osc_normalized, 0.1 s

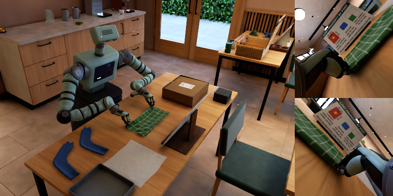R 498 -128 27, 46 4 -89, 88 11 46, 0, tips 13 29 104, 18 39 105, 3 38 105. L 469 160 27, 46 4 -89, -89 -3 -46, 0, tips 11 -30 104, 18 -38 104, 4 -37 105. Base. Camera 1395 -1038 968, -55 67 -50, 77 64 2

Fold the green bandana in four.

[-0.044, -0.004, 0.006, -0.009, 0.070, 0.012, 1.00, 0.000, 0.000, 0.000, 0.000, 0.000, 0.000, 0.000, 0.000, 0.000, -0.045, -0.006, 0.006, 0.002, 0.069, -0.010, 1.00, 0.000, 0.000, 0.000, 0.000, 0.000, 0.000, 0.000, 0.000, 0.000, 0.000, 0.000, 0.000]
